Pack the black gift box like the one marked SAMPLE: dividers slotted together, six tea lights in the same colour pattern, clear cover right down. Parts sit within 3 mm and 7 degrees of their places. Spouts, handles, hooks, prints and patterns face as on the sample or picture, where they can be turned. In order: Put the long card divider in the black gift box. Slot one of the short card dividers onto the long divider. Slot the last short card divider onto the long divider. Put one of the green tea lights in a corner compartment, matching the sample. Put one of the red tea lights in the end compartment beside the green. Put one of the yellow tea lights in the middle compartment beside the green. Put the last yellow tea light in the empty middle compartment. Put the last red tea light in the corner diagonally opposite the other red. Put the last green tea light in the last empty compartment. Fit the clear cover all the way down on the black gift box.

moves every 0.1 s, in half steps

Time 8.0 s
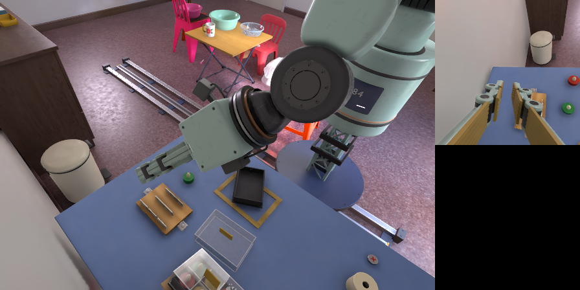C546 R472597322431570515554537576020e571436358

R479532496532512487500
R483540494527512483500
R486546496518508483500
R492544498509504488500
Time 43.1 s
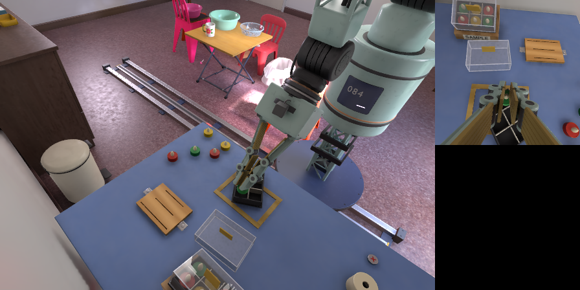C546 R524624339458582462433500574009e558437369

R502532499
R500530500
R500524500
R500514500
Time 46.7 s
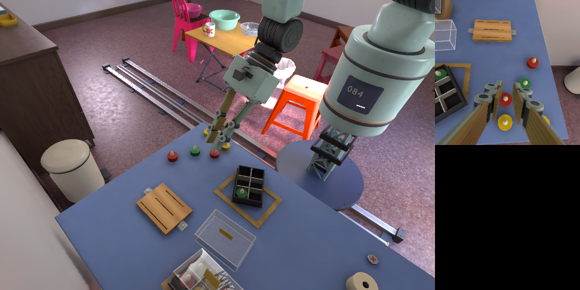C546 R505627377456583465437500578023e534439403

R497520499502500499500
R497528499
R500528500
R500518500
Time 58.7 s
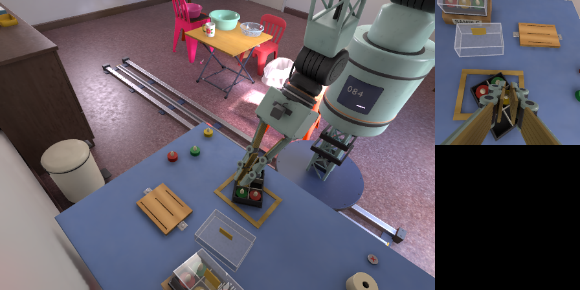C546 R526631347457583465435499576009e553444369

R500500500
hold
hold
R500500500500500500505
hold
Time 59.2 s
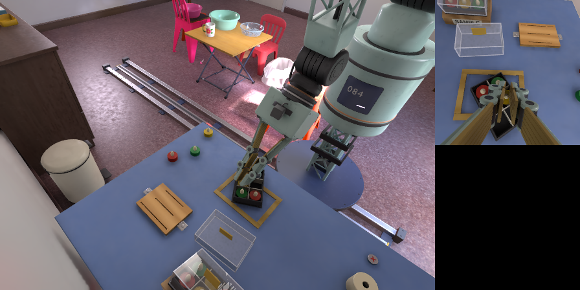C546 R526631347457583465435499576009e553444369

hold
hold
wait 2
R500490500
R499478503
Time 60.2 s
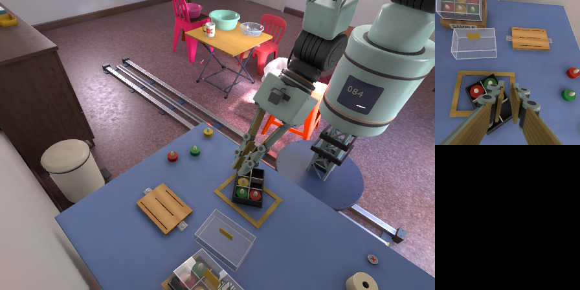C546 R523624354457583465435498576014e552436378

R451490594502498499500
R452492598
R450496599
R449500597
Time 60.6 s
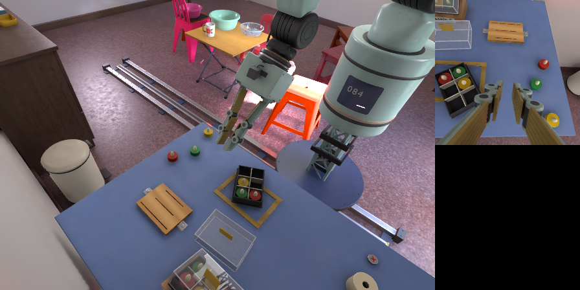C546 R512622375458583465434499575022e540434401

R449502597
R453504593
R461508577503502501500
R471512560
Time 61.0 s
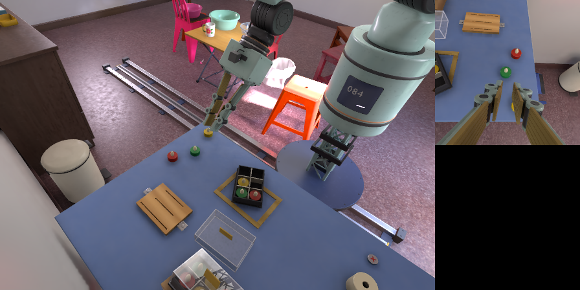C546 R502623394458583465434499575022e531435422

R480514539
R488514523
R494510510
R497506504
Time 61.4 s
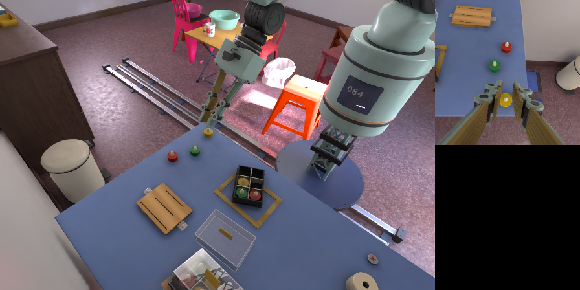C546 R499626400458584465435498576022e527437428

R500504500501500502500
hold
hold
hold
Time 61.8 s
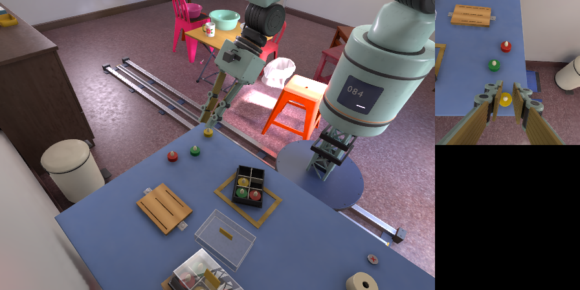C546 R499627400457583466435497576022e527438428

R500510500499500498500
R500520500498502497500
R498528501
R500526500
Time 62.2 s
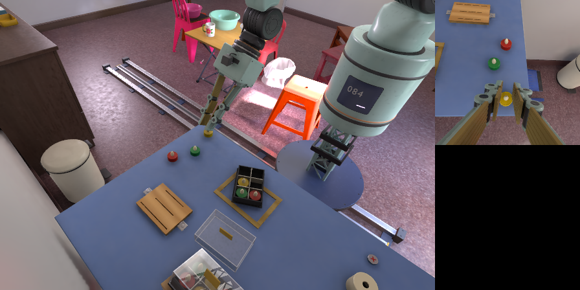C546 R499630400458584465435499576022e524442428

R501520502
R500510500
hold
hold
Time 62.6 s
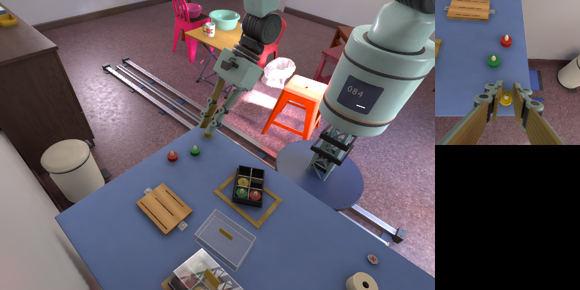C546 R499633400458584465435499576022e522445427

R501500502500500500487
hold
hold
hold
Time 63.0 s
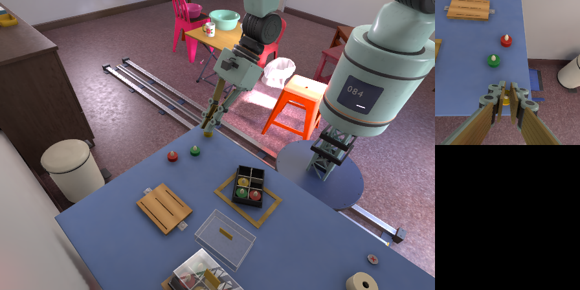C546 R499633401458584465435499576010e522445427

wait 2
R500492500
R501480497
R509464488
R518454474
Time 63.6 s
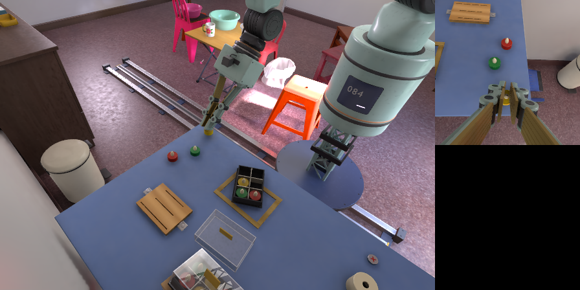C546 R500629400458584465435499576010e526440427

R532454450500498500500
R542464428
R553476418
R557484413500498500500
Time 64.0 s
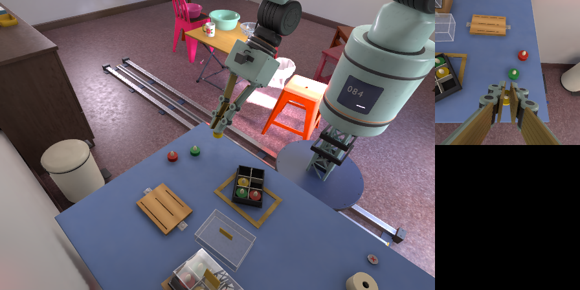C546 R509621386458584465435499576010e536432413

R557490413
R557494413
R557494413498496501500
R556498411
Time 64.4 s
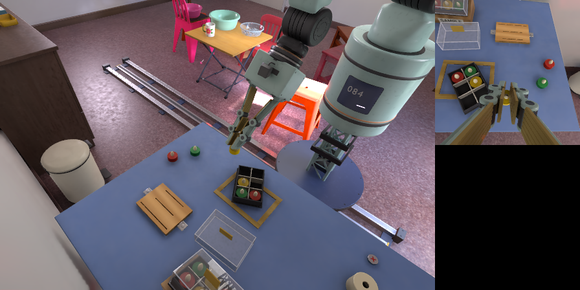C546 R521619367458584465434498575010e548431392

R554500417
R549502424
R541506438
R531508453499496498500
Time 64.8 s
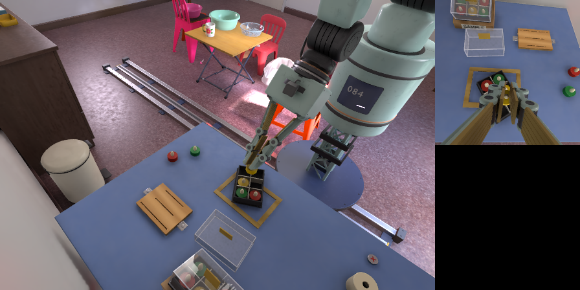C546 R532620351458584465434498575010e560431374

R519510469
R513510482
R506510490
R502506499
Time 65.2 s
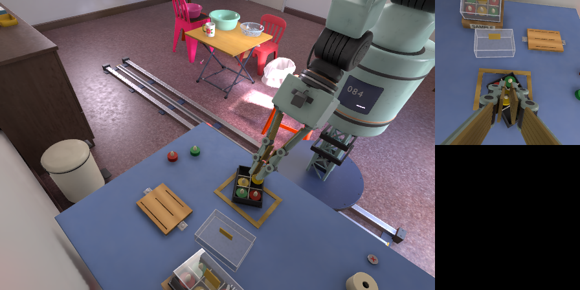C546 R535622345459584464432498574010e562433369

hold
hold
R500500500
hold
R500502500
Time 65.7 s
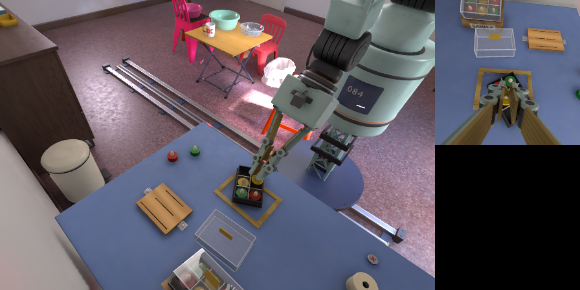C546 R535622346459584464432499574010e562434369

R500510500498500501500
R500518500
R500526500
R502530499
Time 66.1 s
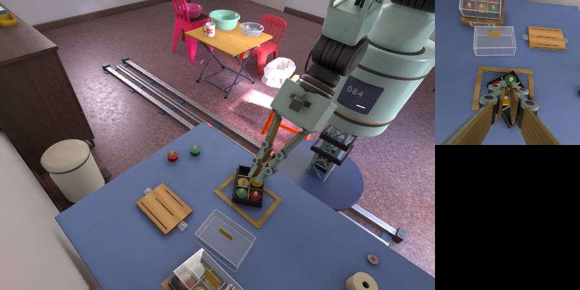C546 R535625346459583463432499574010e559438367

R500530500
R500524500
R500516500
R499508498
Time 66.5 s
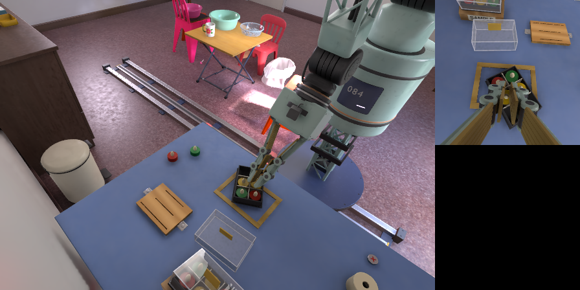C546 R535631346459583463432499574010e556444364

R500502500
hold
hold
R500500500500500500505
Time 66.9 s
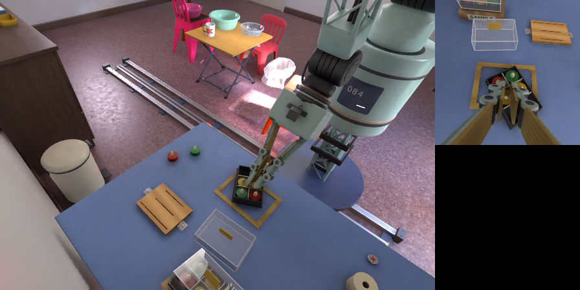C546 R535631346459583463432499574010e556444364

hold
hold
hold
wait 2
R500490500
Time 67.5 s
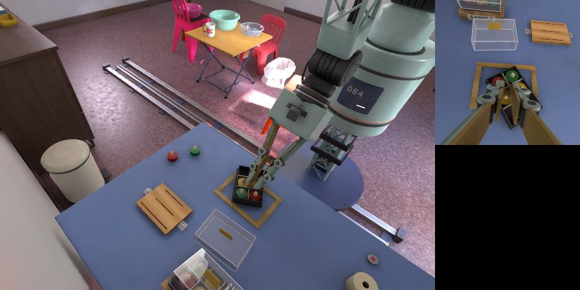C546 R535631346459583463432499574015e556444364

R498480501
R488470507
R472470511500502500500
R446474523500504500500
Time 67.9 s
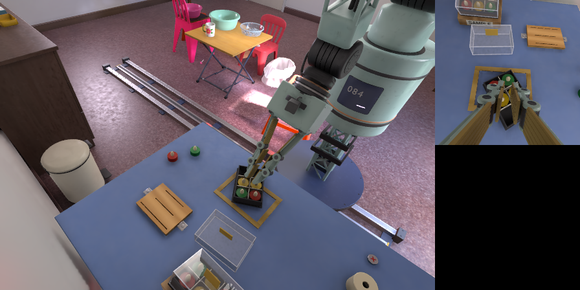C546 R532626347458583463433499574015e557438369

R424480531498504501507
R407488538498504501500
R403492540498506501500
R402494541498506501500
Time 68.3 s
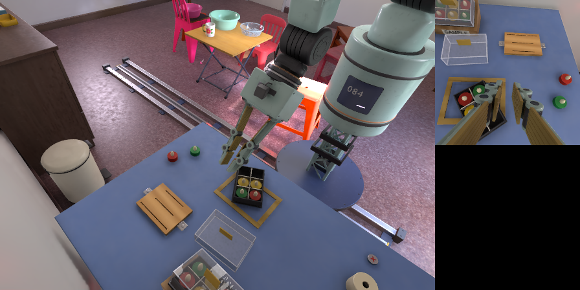C546 R513623355457583464435500576022e548435384

R400496542498506501500
R399498540498506501500
R401500539499508503500
R405502539499508503500
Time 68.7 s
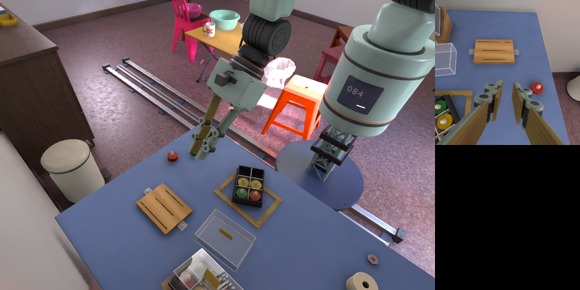C546 R491622364456582465438501579022e539435399

R411506538499506503500
R426508532499504503500
R445512521499504503500
R466514512
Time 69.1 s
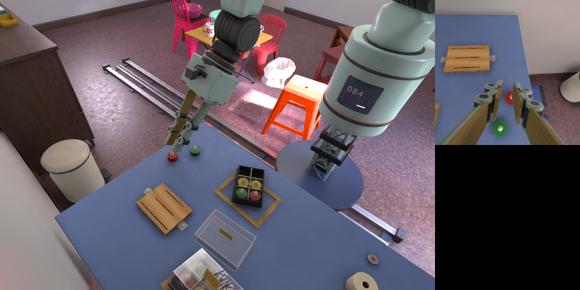C546 R475624371455582465441501581022e533439408

R479512507501504502500
R491508505
R498506501
hold
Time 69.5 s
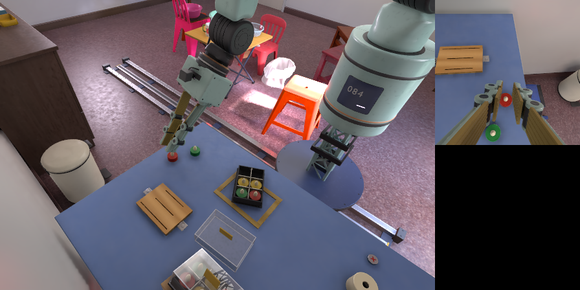C546 R472626372454582466442501581022e531441408

hold
R500500500
hold
R500502500
R500512500501500502500
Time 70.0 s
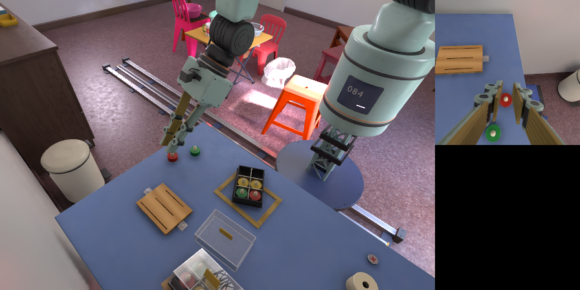C546 R472627372453582466442501582022e531441408

R498522501
R498528501
R500526500
R499520498
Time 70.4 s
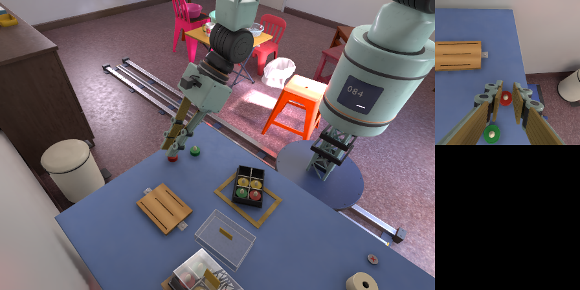C546 R472632372453582467442500581022e528446406

R500512500
hold
R500500500502500499500
hold
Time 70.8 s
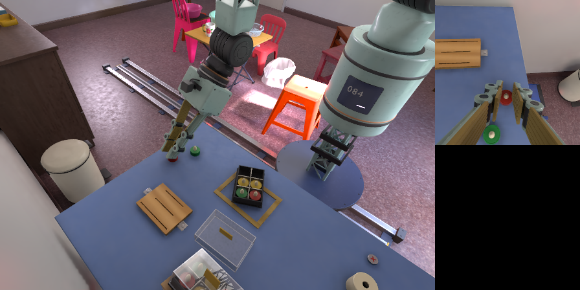C546 R472633372453582467442500581022e527447406

R500498500500500500487
hold
R500500500
hold
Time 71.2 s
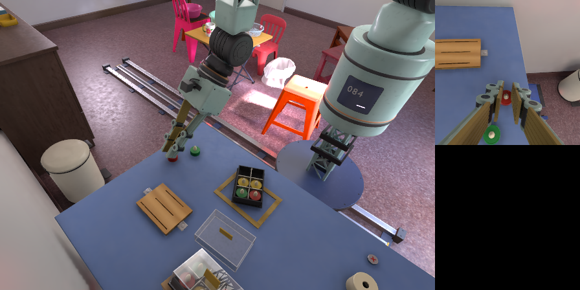C546 R472633372453582467442500581011e527447406

hold
hold
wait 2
R500490500
R502478499
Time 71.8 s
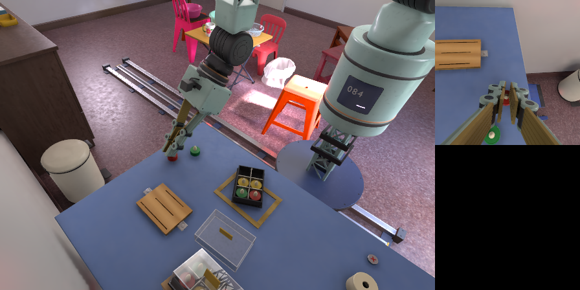C546 R472632372453582467442500581009e528447406

R516460496
R534452490500498500500
R562454484
R585466476502498499500
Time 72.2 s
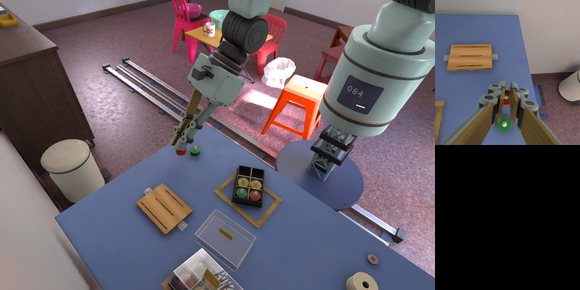C546 R482622369453582466441500581009e535437405

R598478470502496499500
R602486470
R603494472
R605498471499496498500
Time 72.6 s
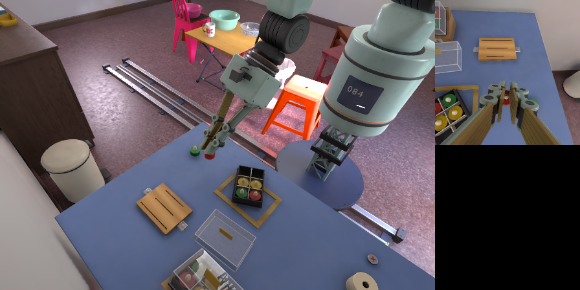C546 R504619363453582466440499580009e545432394

R602502470
R597504473499496498500
R580508478
R560510485501496497500
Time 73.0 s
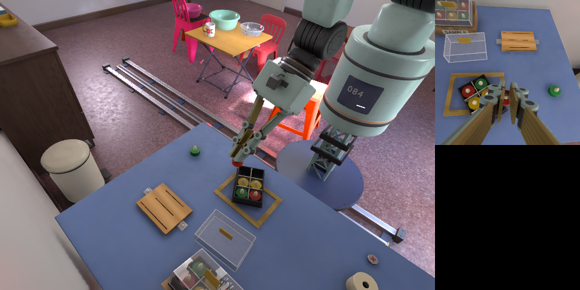C546 R523620358454581465439499579009e552433381

R539512487
R525512491
R511510496
R504508500
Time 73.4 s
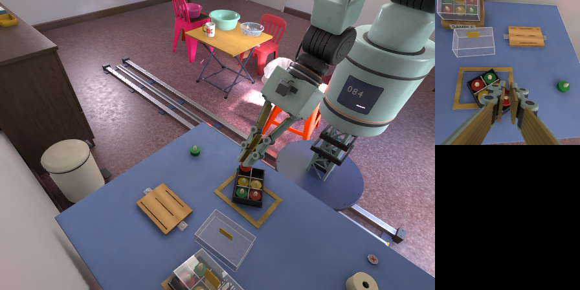C546 R527622356455582465438499578009e554436376

hold
hold
hold
R499508498
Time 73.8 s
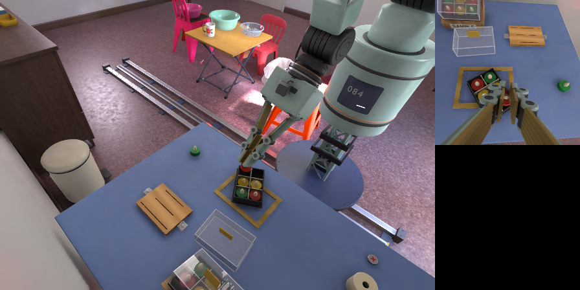C546 R528623356455582465438499578009e553436376

R499520498
R501528497
R502530499
R500528500
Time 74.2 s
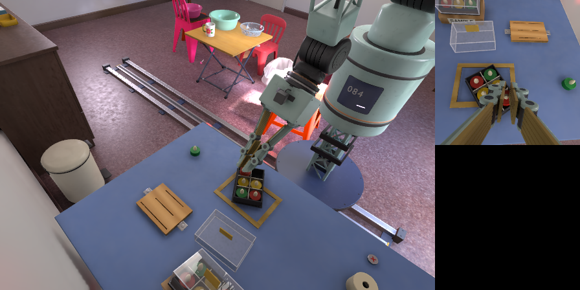C546 R528629356455582465438499578009e550442374

R498524501
R500514500
R500508500
R500504500
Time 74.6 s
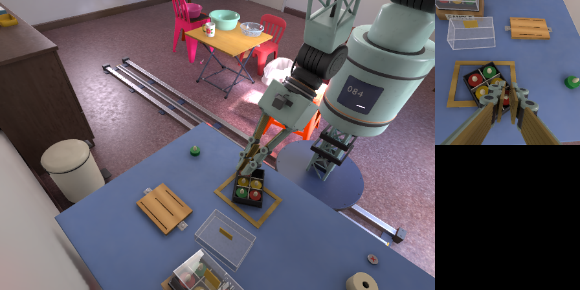C546 R527632356455582465438499578009e548446372

hold
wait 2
R500500500500500500505
hold
hold
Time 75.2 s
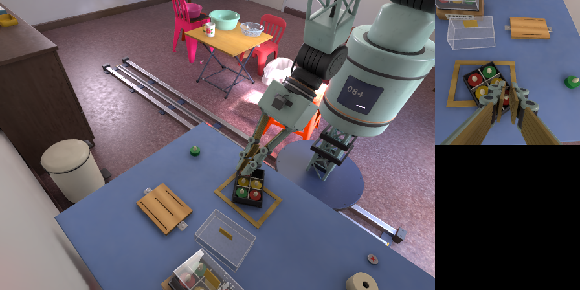C546 R527632356455582465438499578015e548446372

hold
hold
hold
R500490500
R498478501
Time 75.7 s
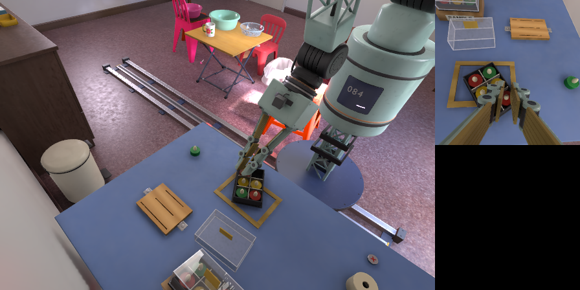C546 R527630356455582465438499578015e548445372

R489468509500502500500
R472466516500504500508
R448470529500508500500
R428480543499512498500
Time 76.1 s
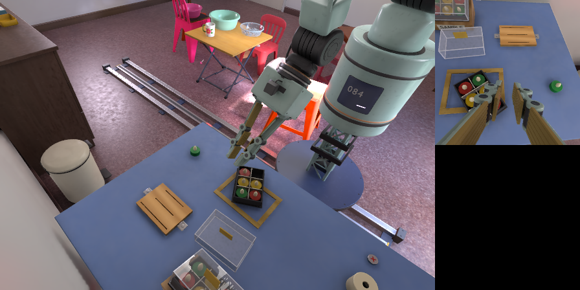C546 R519623361453582467441500581022e549437380

R414490551499514498500
R408494553500516500500
R410498552502516499500
R415502550502514499500
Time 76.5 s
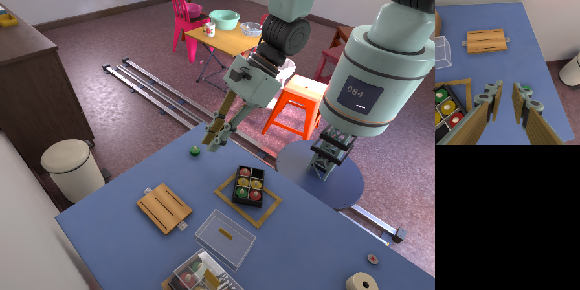C546 R500623372452583471450501587022e542435395

R430506539500512500500
R448510529501510502500
R467512519501508502500
R481514511
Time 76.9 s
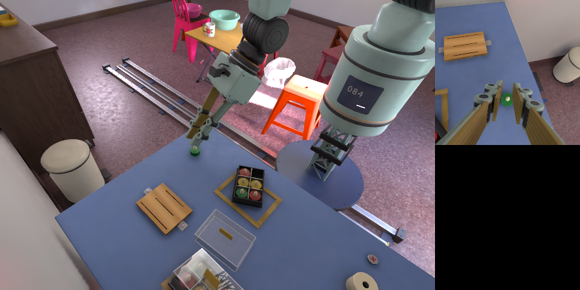C546 R490625378451583474455502589023e537436402

R493512504
R500508500
hold
hold
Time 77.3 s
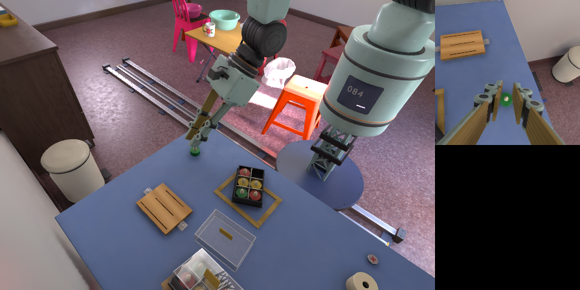C546 R489627378450583475456501590023e535438402

hold
R498510501501502502500
R498522501503502501500
R500530500
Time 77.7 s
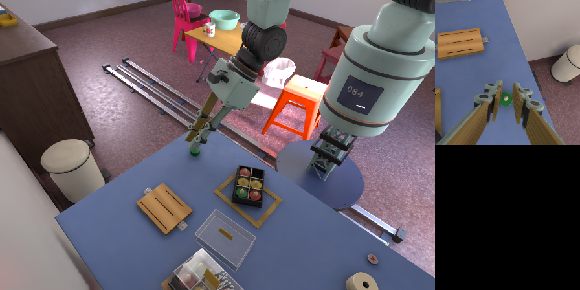C546 R489630378450583476457500590022e534441400

R500526500
R500518500
R500510500
hold
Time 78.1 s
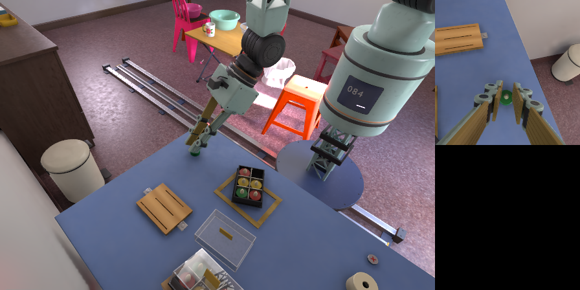C546 R489633378450583476457500590022e532445399

hold
hold
R500500500500500500487
hold
hold
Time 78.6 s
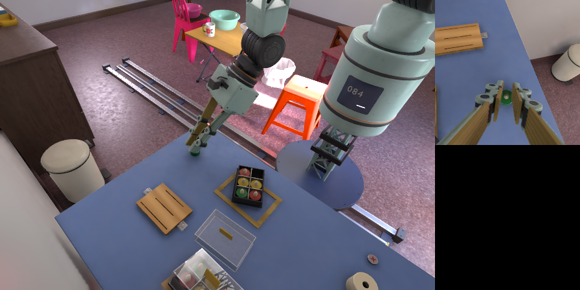C546 R489633378450583476457500590014e532445399

hold
hold
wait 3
R500500500500500500512
hold
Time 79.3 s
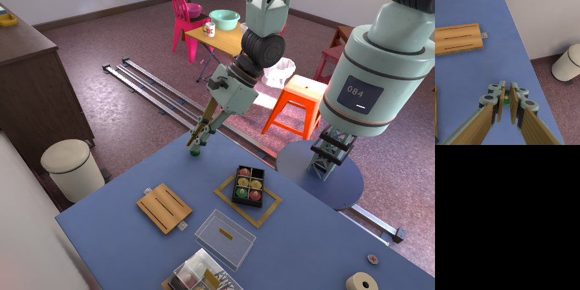C546 R489633378450583476457500590010e532445399

hold
hold
R500494500
R500484500
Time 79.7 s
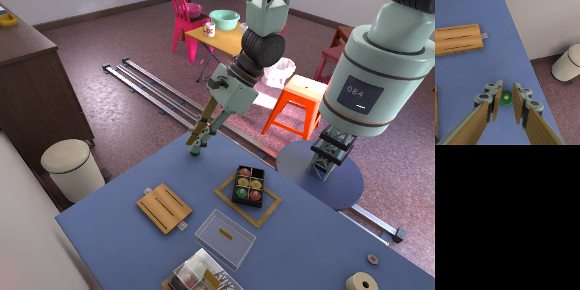C546 R489632378450583476457500590022e532444399

R500476500
R500472500
R500476500
R500486500
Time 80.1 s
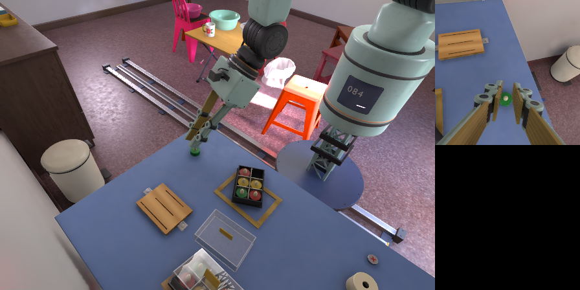C546 R489627378450583476457500590022e536439401

R497494499
hold
hold
hold
R500510500
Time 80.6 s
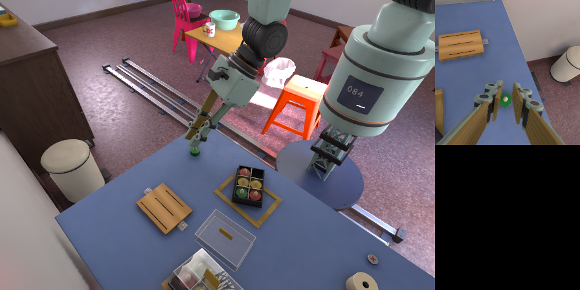C546 R489627378450583476457500590022e536438401

R500522500
R500528500
R501526502
R500520500
